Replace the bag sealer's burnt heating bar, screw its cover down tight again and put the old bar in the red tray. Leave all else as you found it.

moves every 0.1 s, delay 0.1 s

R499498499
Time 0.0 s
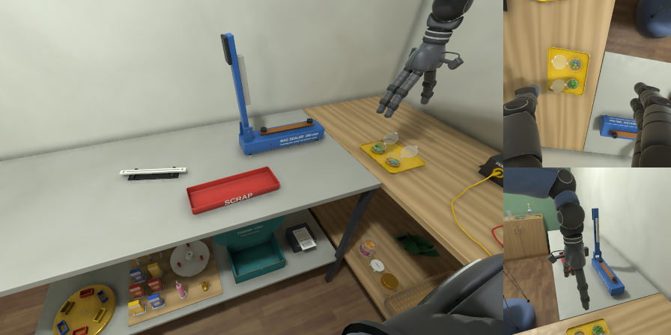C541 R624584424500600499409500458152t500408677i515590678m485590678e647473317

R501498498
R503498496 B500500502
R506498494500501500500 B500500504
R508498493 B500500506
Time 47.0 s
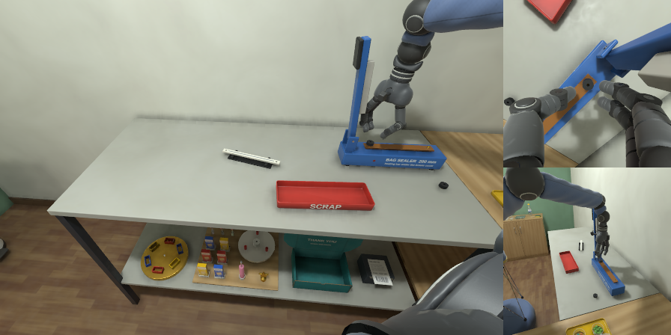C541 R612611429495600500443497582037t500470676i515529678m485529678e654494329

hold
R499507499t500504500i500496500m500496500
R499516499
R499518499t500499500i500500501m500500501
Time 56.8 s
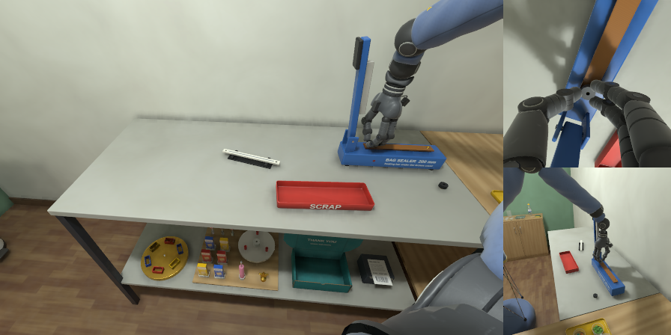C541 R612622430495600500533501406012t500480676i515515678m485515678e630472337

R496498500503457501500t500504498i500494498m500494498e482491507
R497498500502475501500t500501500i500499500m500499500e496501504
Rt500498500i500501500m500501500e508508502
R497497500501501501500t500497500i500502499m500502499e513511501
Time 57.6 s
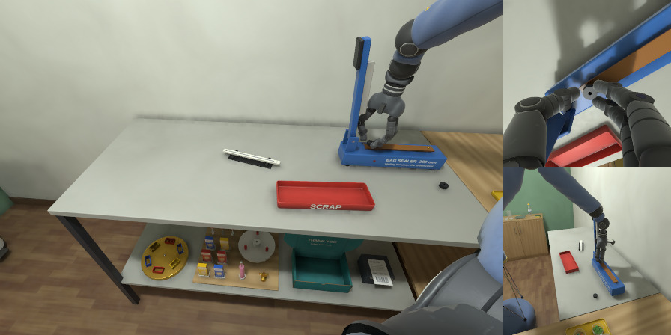C541 R611622430495600500566503425023t500475676i515521678m485522678e629470337

R500498498497552501500i500505500m500503500
R500498499497552500500i500501500m500499500
R500498499497551500500i500498500
R501498499497551500500
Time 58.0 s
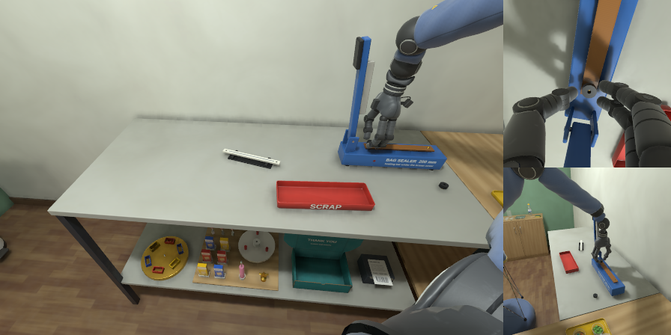C541 R611622430494600501505501400033t500472677i515529678m485528678e640479334

R501499498497551500500
R500499498497551500500
R500498498497551500500e513522502
R500498497497551500500
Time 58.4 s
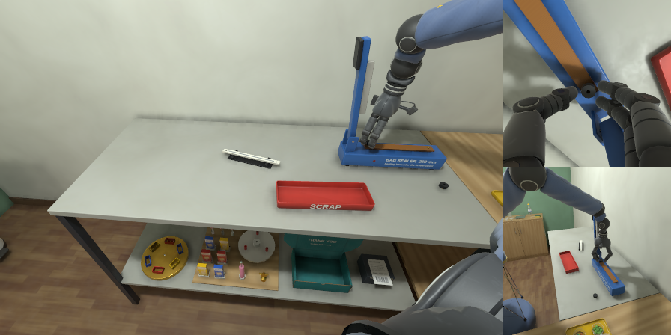C541 R612622430495600501428497431031t500472677i515527678m485526678e648488333

R500498497497551500500
R499498498497552500500
R499499498497551501500t500505500i500496500m500494500
R500500497498550500500i500496500
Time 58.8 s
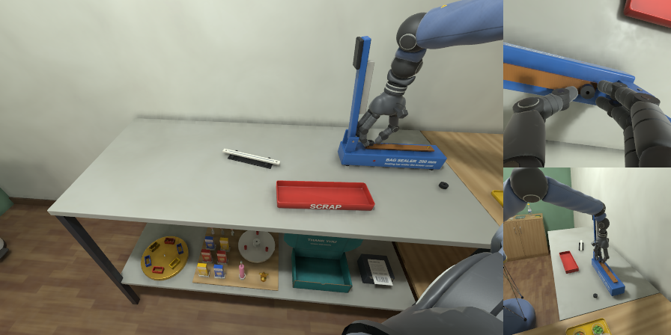C541 R612622430495600500400495501031t500472677i515526678m485526678e653497332

R500499497497549500500t500505500i500496500m500494500
R499499498497548500500t500505500i500496500m500494500
R498499498498543500500t500505500i500496500m500494500
R498499498499525500500t500501500i500496500m500494500
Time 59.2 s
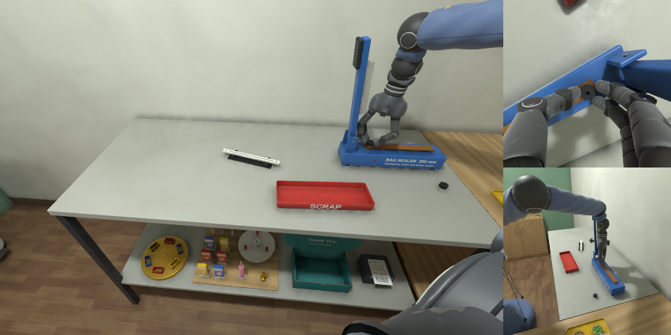C541 R612622429495600500427496568020t500478677i515522678m485520678e658505332

Rt500499499i500496500m500494499
R499498499i500496500m500499499
Ri500496500
R500498498500494500500i500495500
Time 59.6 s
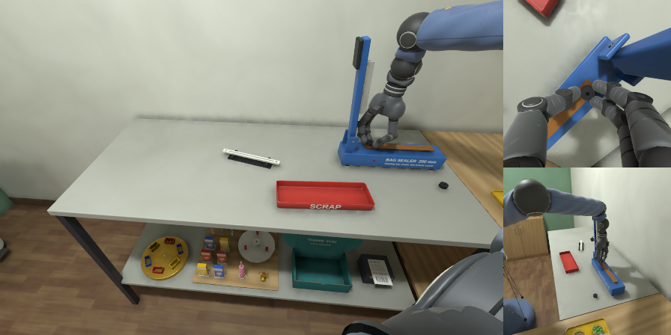C541 R611622429495600500444497583017t500477677i515517678m485516679e659507332

R500498498501476500500t500499500i500495500
R500498499503459500500t500502499i500499499m500498499
R500498500503452500500t500506499i500496498m500495499e490483503
R500498500503451499500t500510497i500493497m500492498
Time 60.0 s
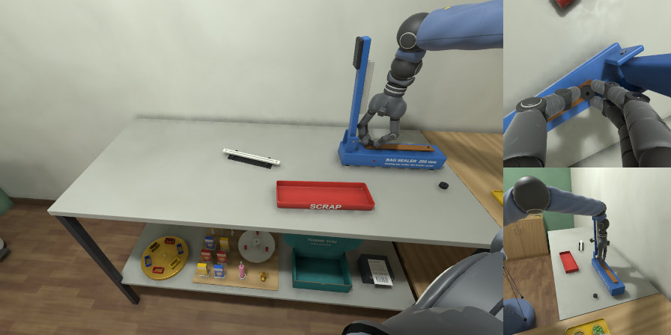C541 R612622429495600500420496560016t500477676i515515679m485516678e658504332

R500497500503450499500i500492497
R499497500503449500500t500510497i500491497m500492497
R499498500503449500500
R499498501503449500500
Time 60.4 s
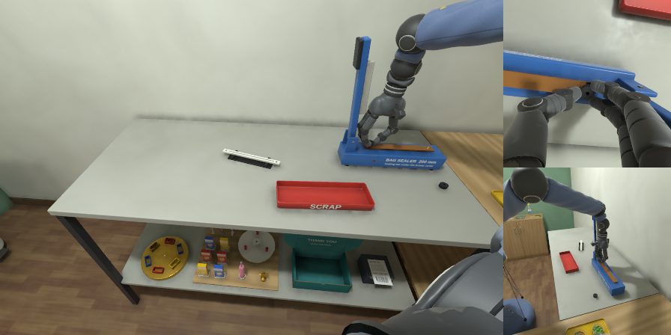C541 R612623430495600500401495489013t500479676i515515678m485514678e653496333

R499497501503448500500
R499497501504448500500
R498498501504449500500
R498497501504449499500
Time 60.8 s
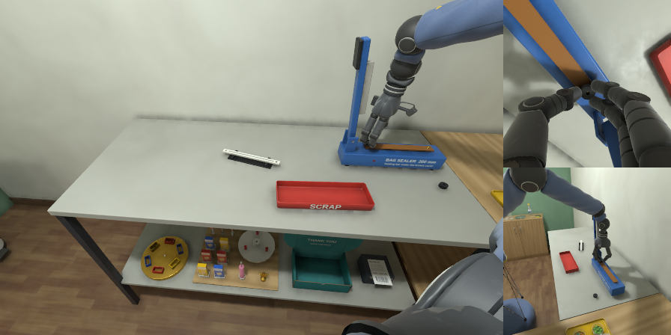C541 R612623430495600500436496423012t500480676i515515678m485514678e647487334

R497497501503449499500e478480507
R497498500503449500500
R497498500503448500500
R497497500504448500500
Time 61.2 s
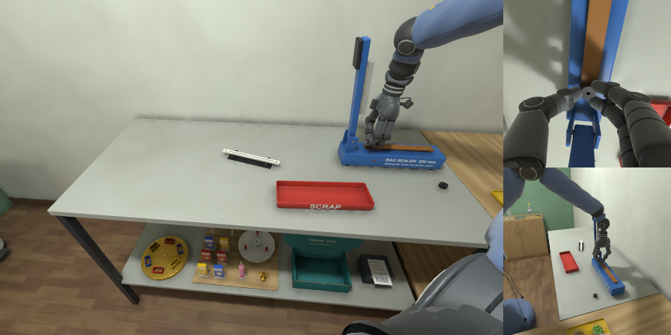C541 R611622430495600499507500400012t500480676i515516678m485515678e638478336

R497497500504449500500
R497498500503452501500t500506498i500492498m500493498
R497498500502468501500t500502499i500497499m500497499
R497497500502486500500t500499500i500501500m500501500
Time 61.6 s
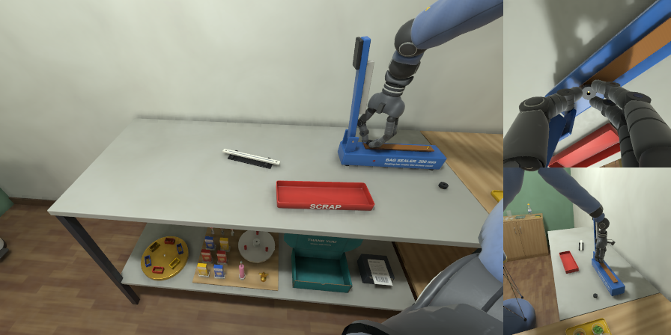C541 R611622430495600500573503432012t500481676i515516678m485515678e628470337

R498498500501497500500t500497500i500501499m500501499
R499498500500506501500t500495500i500502499m500502499
R499498500499525501500t500495500i500502499m500502499
R500498499498542500500t500494500i500508499m500508499
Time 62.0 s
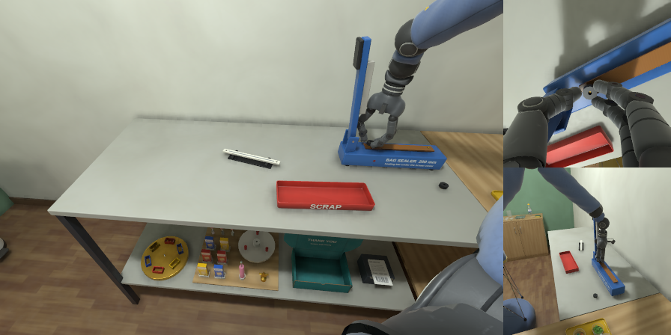C541 R611622430495600500579504439019t500478676i515520679m485519678e627469337

R500498499498550500500i500509499m500508499e522521499
R500498499498552501500i500508500m500507500
R500498499497552501500i500502500m500502500
R501499498497552500500i500499501
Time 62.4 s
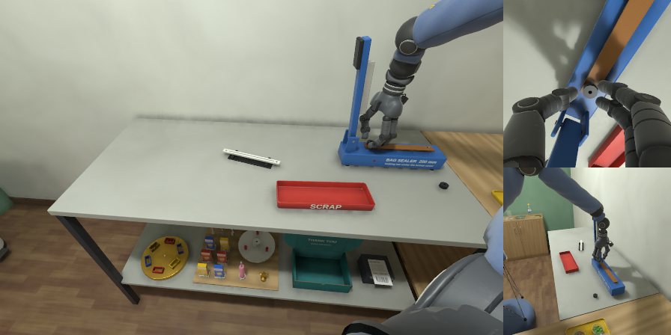C541 R611622431494600501523502403032t500473676i515528678m485527677e637476335

R501499498497551500500i500498500
R500499498497551500500
R500498498497551500500i500499500e514521502
R500498498497551500500
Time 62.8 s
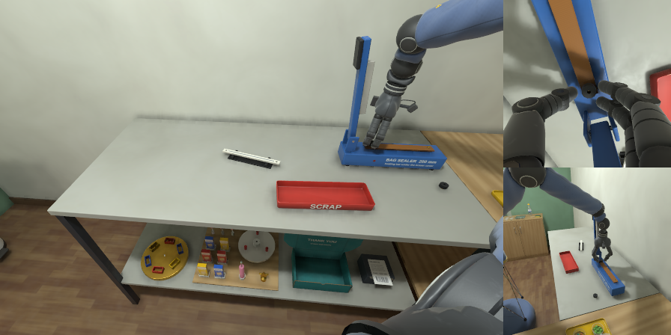C541 R612622430494600501448498414032t500472676i515527678m485527678e646486333

R500498498497551500500
R500499498497551500500
R500499498497551500500m500500501
R499499497497551501500t500503501i500496500m500497501
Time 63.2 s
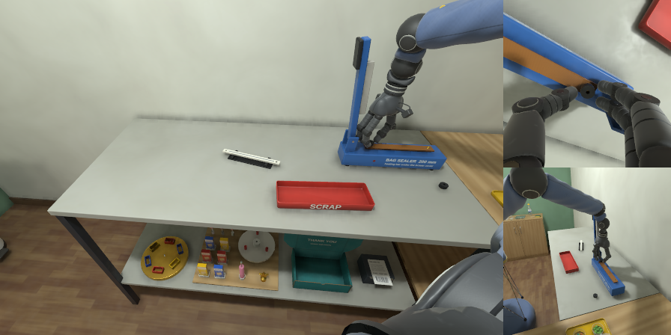C541 R612622430495600500406495465032t500472676i515527678m485527677e652494333

R499498497498550500500t500504500i500495500m500496500
R499498498498549500500t500504500i500495500m500495500
R499499498497549500500t500505500i500495500m500495500
R499500498497548501500i500495500m500495500
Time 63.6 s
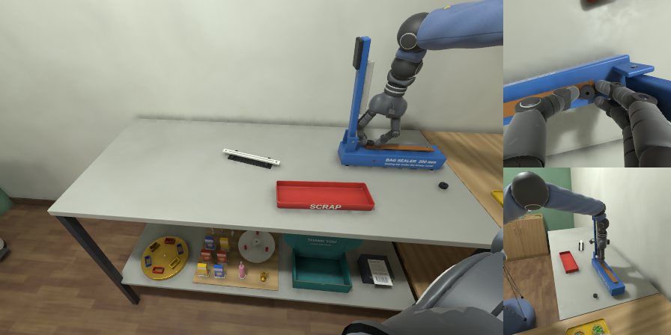C541 R612622430495600501412495547025t500476676i515523678m485523678e657503332

R499499498498532500500t500504500i500495500m500495500
R499498498499513500500t500499500i500495500m500495500
Rt500499500i500495500m500495500
Rt500501500i500499500m500499500
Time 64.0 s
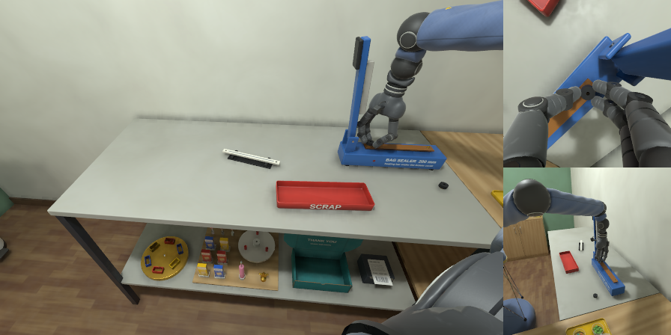C541 R612622429495600500444497582017t500478677i515518678m485518678e659507332

R500499499500498500500t500506498i500498499m500498499
R500499499501483500500t500511497i500496498m500495498
R500498499503464500500t500513495i500493497m500493497
R500498499503454500500m500493497
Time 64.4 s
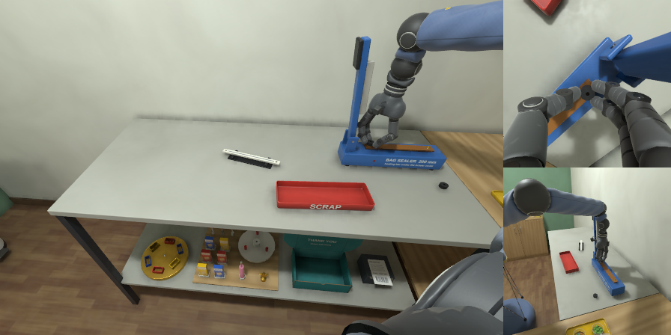C541 R612623429495600500436497576014t500479677i515516678m485516678e658506332

R500498500503451499500t500511496i500493497m500492497
R499497500503451499500e487481504
R499497500503450500500
R499498501503449500500
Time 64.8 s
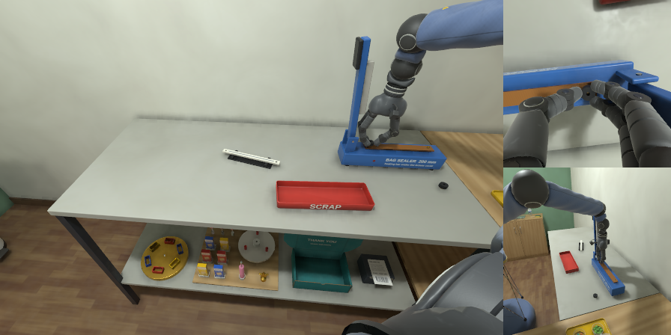C541 R612622430495600500401495516013t500480676i515515677m485516678e655499332

R499497501503448500500
R498497501503448500500
R498498501504449500500
R498497500504449500500
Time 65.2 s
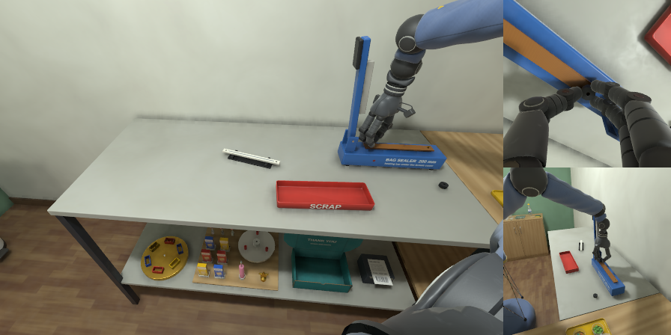C541 R612622430495600500418495443012t500480676i515515677m485516678e649490333

R497497500503449500500
R497498500503449499500e479480507
R497497500504448500500
R497497500504448500500
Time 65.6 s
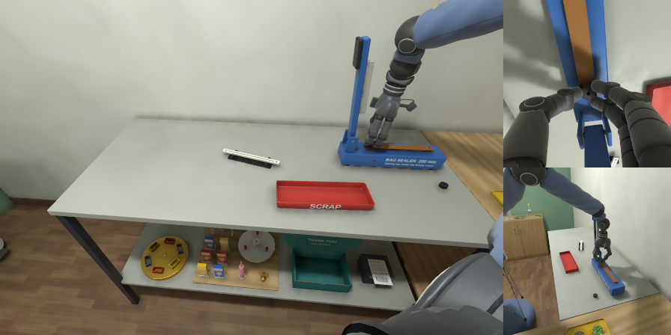C541 R612622430495600500480499402012t500481676i515516677m485516678e641481335

R497497499503449500500
R497498499503449500500
R497498499503449500500t500509497
R497497499503461500500t500504499i500496499m500496499
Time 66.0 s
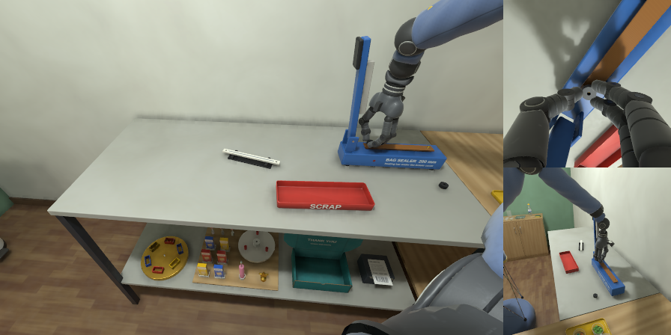C541 R611622430495600500554502416012t500482676i515517677m485516678e632473336

R498497499502479500500t500499500i500499500m500499500
Rt500498500i500501500m500501500
R499498499500502501500t500496500i500502500m500502500
R499498500499517501500t500496500i500503499m500503499
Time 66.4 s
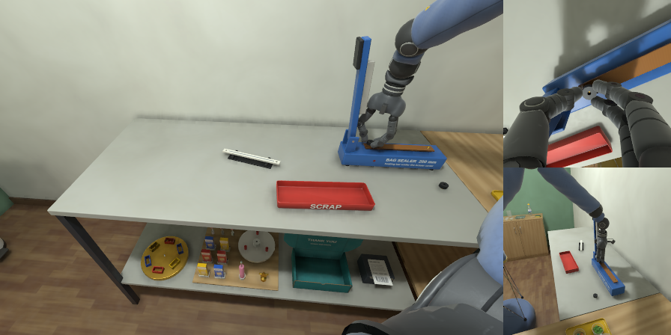C541 R611622430495600500581504442015t500480676i515519678m485518679e627469337

R500498500499536501500t500493500i500507499m500508499
R500498499498548500500i500508500m500508499
R500498498497551500500t500496500i500508500m500507499
R500498499497551500500i500503500m500502500e519522501
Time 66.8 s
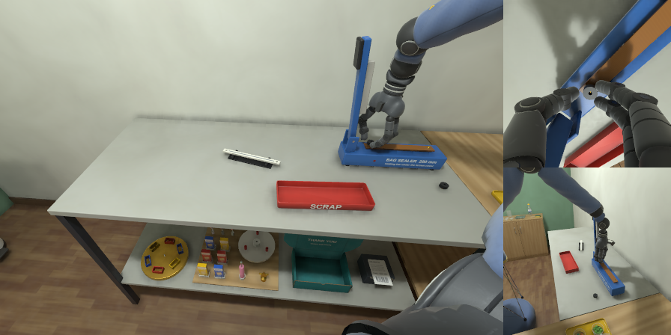C541 R611622430495600501547503412028t500474676i515525677m485525678e634474335

R501498499497552500500i500500501
R501498498497552500500
R500499498497551500500
R500499498497551500500
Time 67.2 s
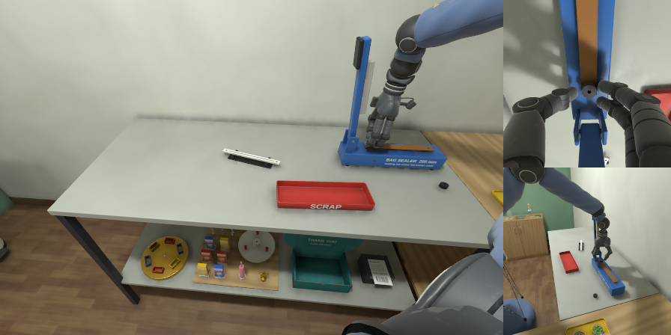C541 R612622430495600500473499404032t500472676i515528678m485527678e643482334

R501499498497551500500
R501498498498551500500
R500498498498551500500e513521501
R499498497497551501500
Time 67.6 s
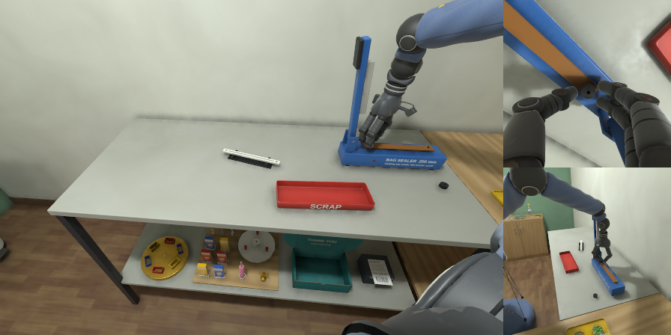C541 R612622430495600501414496450032t500472676i515527679m485527678e650492332

R499499497497551501500i500498499
R499499498497550500500t500504500i500494499m500496500
R499499498497549500500
R499499498497549500500t500504500i500495500m500496500
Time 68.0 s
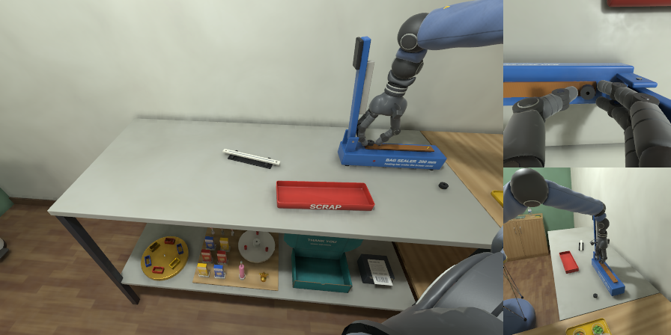C541 R612622430495600501403495523030t500473676i515525678m485526678e656500332

R499499498497549500500t500504500i500496500m500496500
R499499498498540500500t500504500i500496500m500496500
R499498498499521500500t500501500i500496500m500496500
R499498498t500499500i500496500m500496500
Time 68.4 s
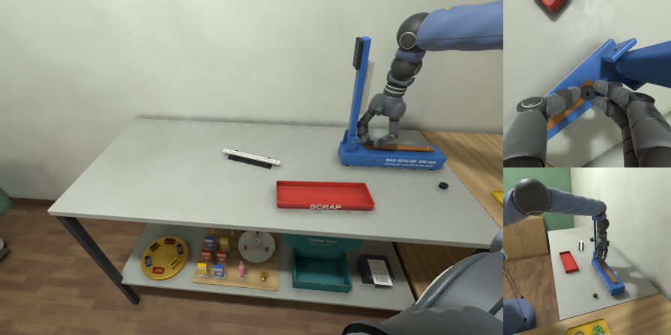C541 R612622429495600500439497579020t500478677i515519678m485521678e659507332

Ri500501500m500496500
Ri500501500m500496500
R500498499501490500500t500502500i500499500m500499500
R500498499502471500500t500506498i500495499m500498499
